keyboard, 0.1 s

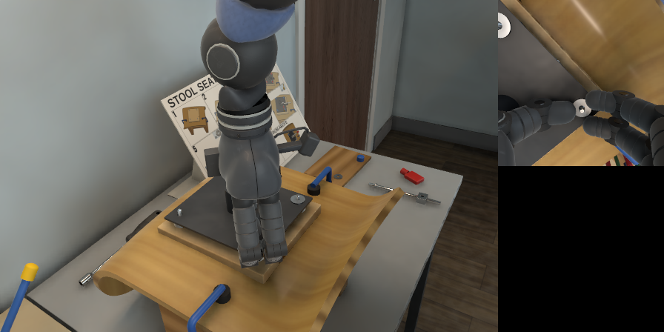R -17 398 424, 1 100 0, 17 0 -99, 8, tips 0 -17 159, 15 14 160, -15 13 160. Base. Camera 625, -4 54 84, 100 7 0

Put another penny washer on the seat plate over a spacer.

> x8 thumb 0 -2 2 index 0 2 1 middle 0 2 1
